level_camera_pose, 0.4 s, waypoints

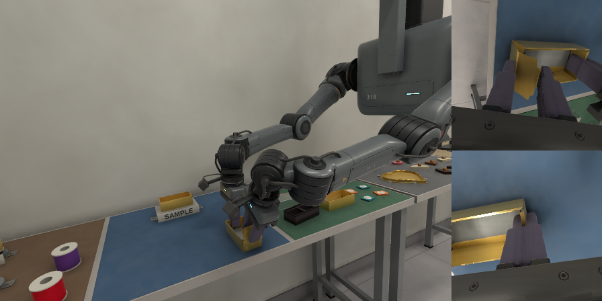R -9 352 653, -5 100 1, -37 -3 93, 3. L 34 324 545, -22 89 41, -32 -46 83, 30. Base. Camera 377, -2 19 98, 100 10 0
R498588413495600501463497593003 L509581386478589541468454583030 B500500500

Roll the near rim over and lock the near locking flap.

R498588413495600501463497593000 L506578392480590538467457584030
